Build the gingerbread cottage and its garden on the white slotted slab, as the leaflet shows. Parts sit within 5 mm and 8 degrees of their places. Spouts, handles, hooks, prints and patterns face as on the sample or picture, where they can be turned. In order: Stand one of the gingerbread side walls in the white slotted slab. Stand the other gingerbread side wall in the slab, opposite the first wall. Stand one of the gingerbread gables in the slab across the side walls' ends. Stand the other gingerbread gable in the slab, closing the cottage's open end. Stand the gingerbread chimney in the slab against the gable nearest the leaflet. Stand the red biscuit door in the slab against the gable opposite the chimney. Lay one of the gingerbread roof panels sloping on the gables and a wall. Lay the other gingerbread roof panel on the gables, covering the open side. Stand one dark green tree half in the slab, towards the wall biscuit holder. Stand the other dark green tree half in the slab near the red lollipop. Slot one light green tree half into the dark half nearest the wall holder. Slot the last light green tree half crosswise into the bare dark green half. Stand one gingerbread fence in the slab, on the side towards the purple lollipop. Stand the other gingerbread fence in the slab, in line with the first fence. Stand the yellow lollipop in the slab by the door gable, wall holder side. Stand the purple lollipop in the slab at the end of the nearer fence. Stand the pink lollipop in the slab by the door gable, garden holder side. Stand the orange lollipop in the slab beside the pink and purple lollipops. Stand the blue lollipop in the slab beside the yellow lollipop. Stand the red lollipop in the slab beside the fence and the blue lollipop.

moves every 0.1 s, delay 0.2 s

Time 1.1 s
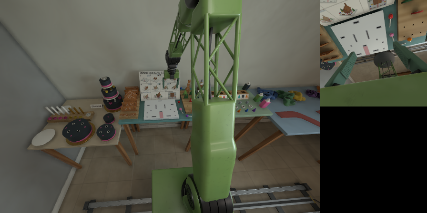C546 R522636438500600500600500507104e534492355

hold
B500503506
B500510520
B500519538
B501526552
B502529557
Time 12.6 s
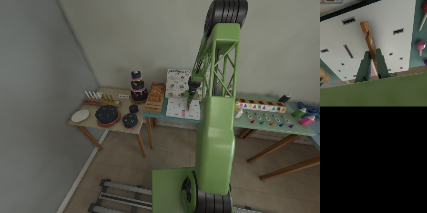C546 R570685438500600500599500485015e564518387

hold
hold
hold
hold
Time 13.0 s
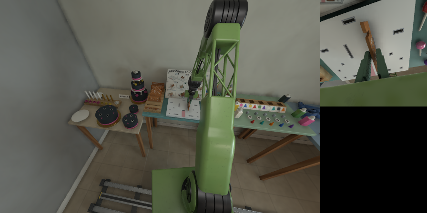C546 R570685438500600500599500485015e564518387

hold
R500498500
R500496500
R500493500
R500490500
R500487500
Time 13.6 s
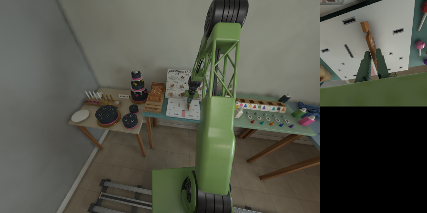C546 R570684438500600501599500485015e564518386

R499487500500500500511
R492490502500499500500
R484493504500497500500
R476494506499492499500
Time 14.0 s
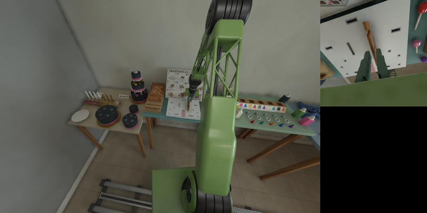C546 R570679438500600501599500485023e562514383

R472493506499487499500
R469493507500483500500
R469493507500481501500
R468494507500481500500
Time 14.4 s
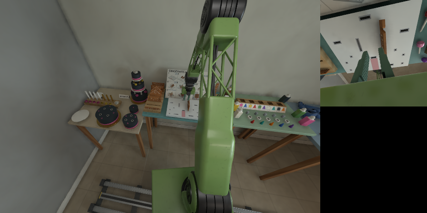C546 R559676441501600500600499499026e554513382

R468494507500481500500
R467494506500481500500
R468495506500480501500
R467498505500480501500
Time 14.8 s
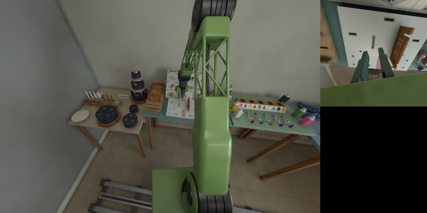C546 R545673444501600500596499528026e545512382

R467501504500481500500
R467503504500481500500
R467504505500481500500
R468504506500481500500
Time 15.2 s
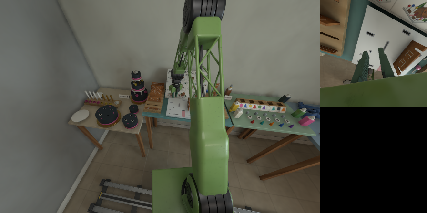C546 R531672446501600500584500554026e536513382

R467503507500481500500
R467502508500481501500
R468502507500481501500
R468501507500481500500
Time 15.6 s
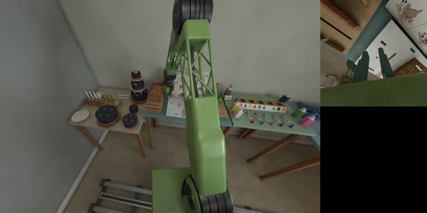C546 R519674448501600500568500574026e528515384

R467501508500481500500
R467501508500481500500
R468502508500481500500
R468501507500483500500
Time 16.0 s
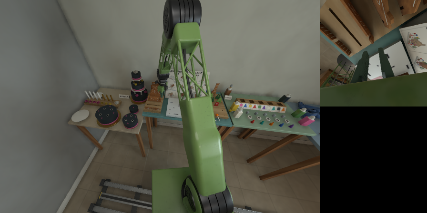C546 R505674451500600500544500590026e520518385

R470501507500486501500
R476502506500491501500
R482504505500495500500
R490508502
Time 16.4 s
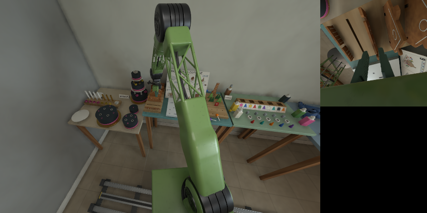C546 R490675455500600500518500598026e510522386

R497510501
R500507500
hold
hold
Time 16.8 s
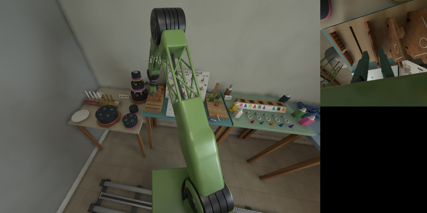C546 R486678456501600499515501599026e508525388

hold
hold
hold
R500505500
R500510501501501500500
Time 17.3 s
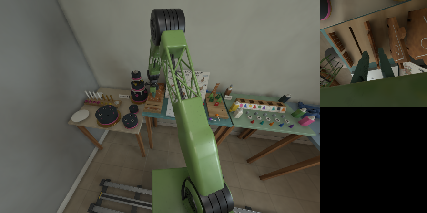C546 R486678456500600500515500599026e508525388

R500514501
R501514500
R500512500
R500508500
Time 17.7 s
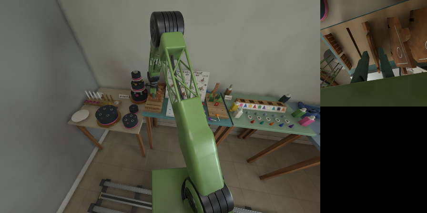C546 R486684456500600500516500599026e507527390

hold
hold
R500500500500500500474
hold
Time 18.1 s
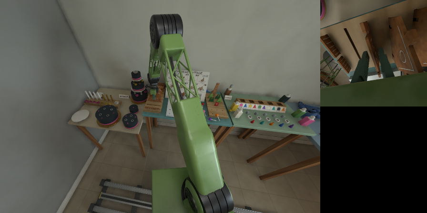C546 R486686456500600500516500599026e506529391

hold
hold
hold
hold
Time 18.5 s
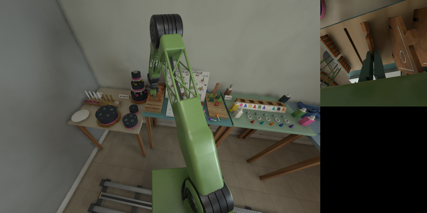C546 R486686456500600500516500599005e506529391

R500500500
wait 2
R500498500
R500496500
R500493500
R500490500
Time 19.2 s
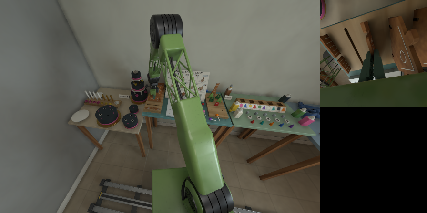C546 R486686456500600500516500599005e507529391

R500487500
R501487500
R507490498500501500500
R513492495500504500500
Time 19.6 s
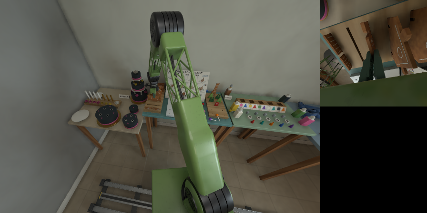C546 R486681456500600500516499599005e507525388

R518492493500509501500
R520492492500514500500
R521493492499517500500
R521494491499518500500
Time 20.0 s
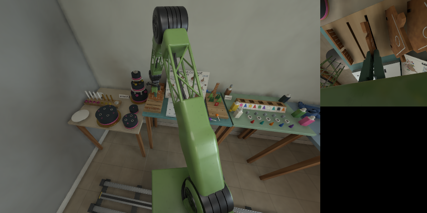C546 R492677454500600501525499597005e512521386

R523494492500519500500
R523494492500519500500
R523494491500519500500
R524495491500519499500
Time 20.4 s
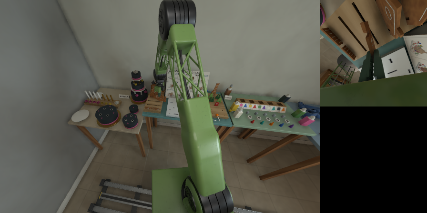C546 R501674450500600500551500586005e519517384

R524496492500518499500
R523498493499518500500
R524502494499519500500
R524504495500519500500
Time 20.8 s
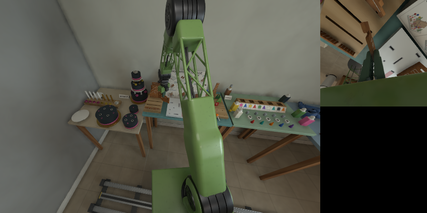C546 R512672447500600500573500569005e525514382

R524505497500519500500
R525504497500519500500
R525504498500519500500
R525503498500519500500
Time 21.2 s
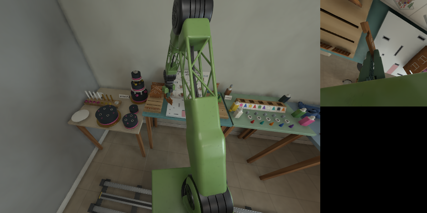C546 R521674445500600500588500548005e530514382

R525503498500519500500
R525502497500519499500
R525502497500519499500
R524502497500518500500
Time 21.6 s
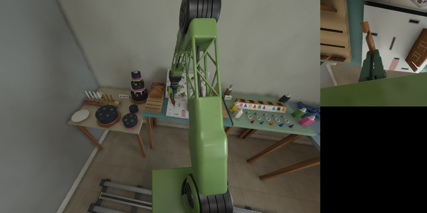C546 R532675444500600500598500521005e537514383

R523502497500517500500
R522502498500514500500
R519503498500509500500
R516504498500505500500
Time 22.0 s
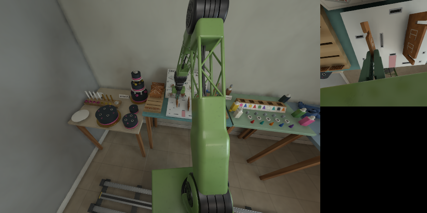C546 R543676442500600500600500491005e545514384

R508507499
R502510500
R500508500
hold
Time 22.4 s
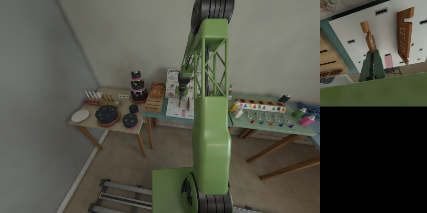C546 R548678442500600500599500485005e548515385

hold
hold
R500502500
R500504500
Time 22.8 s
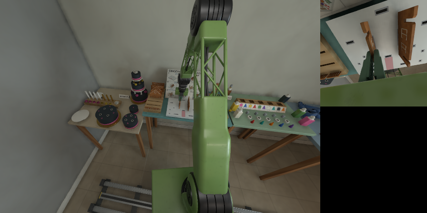C546 R549680442500600500599500485005e548516386

R500507500
R500508500
R500508500
R500507500
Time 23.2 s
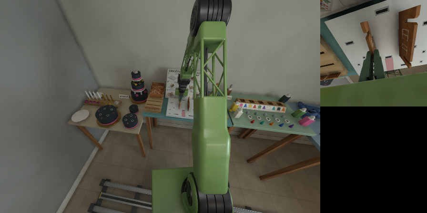C546 R549682442500600500599500485005e548517387

R500504500
hold
hold
R500501500500500500510
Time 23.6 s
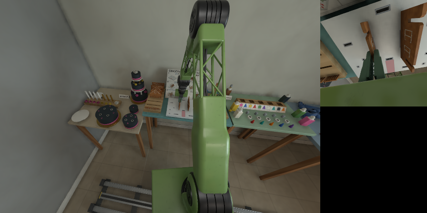C546 R549685442500600500599500485005e548519389

R500501500500500500509
R500500500
hold
hold
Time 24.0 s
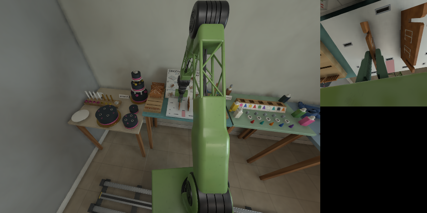C546 R549685442500600500599500485015e548519389

hold
R500497500
R500493500
R500487500
R499481500500499500511
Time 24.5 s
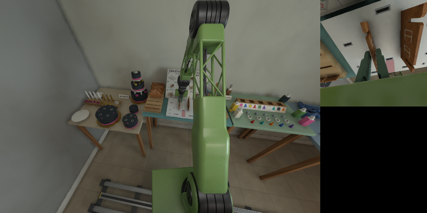C546 R549684442500600500599500485015e548518388

R498475501500497500500
R496472502500493500500
R492474504500488500500
R487478506500484500500
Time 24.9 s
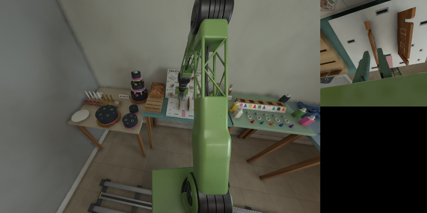C546 R548675442500600500599500488026e548512382

R482483508500482500500
R479488510500482500500
R477492512500482500500
R475496512500481500500
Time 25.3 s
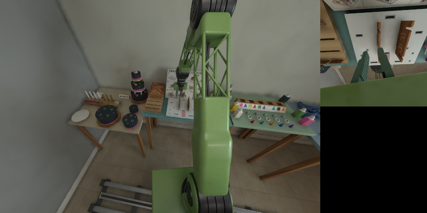C546 R542666445500600500599500512026e543508378

R475500512500481500500
R474501512500481500500
R475501512500482500500
R475500513500482500500
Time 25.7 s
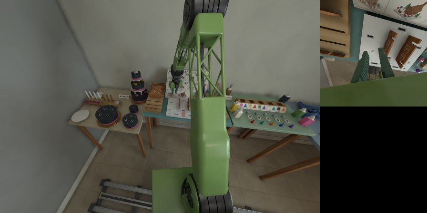C546 R531665450500600500592500539026e536510380

R475498513500481500500
R475496512500481500500
R475495511500482500500
R476496512500482501500
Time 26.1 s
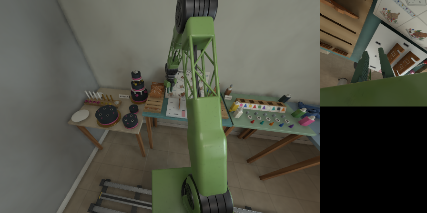C546 R520664455501600500577500563026e530513381

R475498512500481501500
R475498512500481500500
R474497512500482500500
R474497512500482500500
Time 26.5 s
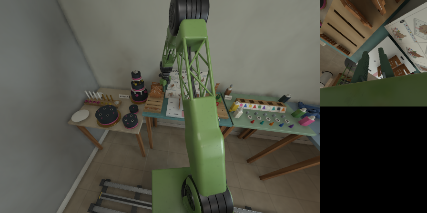C546 R510663460500600500557500582026e523516383

R475497512501482500500
R475499511501482500500
R475499511500484500500
R477499511500487501500
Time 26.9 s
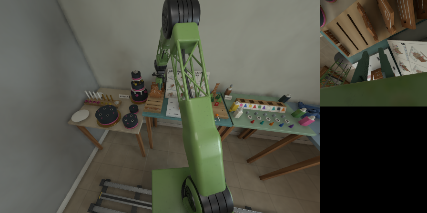C546 R500662465501600500536500593026e519518384

R481500509500492501500
R487501506500496500500
R493507503
R498510501
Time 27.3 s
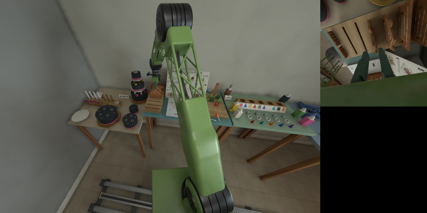C546 R489661470500600500516500599026e512522387

R500507500
hold
R500500500
hold
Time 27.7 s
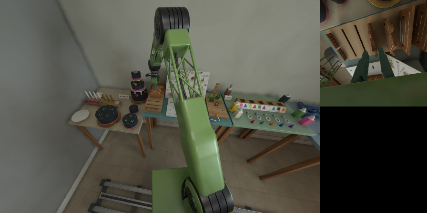C546 R488664470500600500516500599026e512523388

hold
hold
R500506500
R500513500
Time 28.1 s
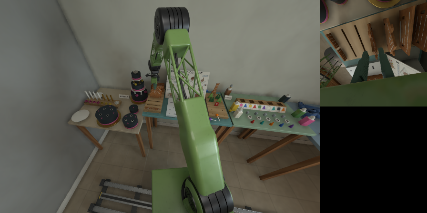C546 R488664470500600500516500599026e512523388

R500517500
R500518500
R500515500
R500511500
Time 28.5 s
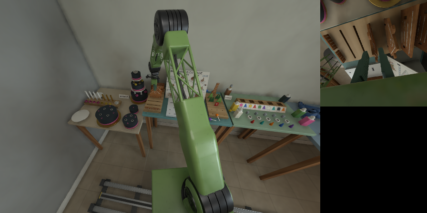C546 R488669470500600500516500599026e511526390

R500504499
hold
hold
R500500500500500500474
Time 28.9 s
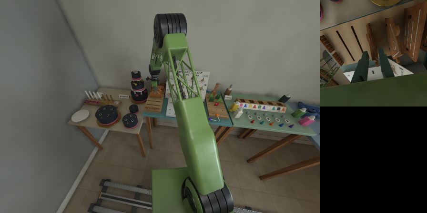C546 R488674470500600500516500599026e511528392

hold
hold
hold
hold
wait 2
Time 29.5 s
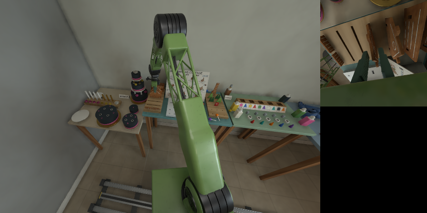C546 R488674470500600500516500599021e511528392

hold
hold
hold
hold
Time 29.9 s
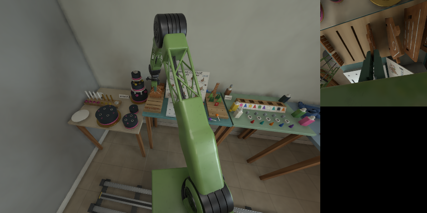C546 R488674470500600500516500599005e511528392

hold
R500498500
R500496500
R500493500
R500490500
R500487500
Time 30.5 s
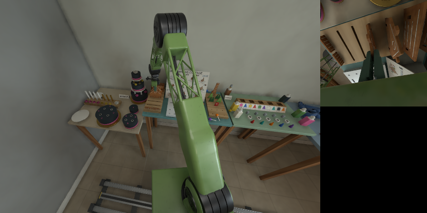C546 R488672470500600500516500599005e511527391

R501486500
R508488498
R517488496
R530483493
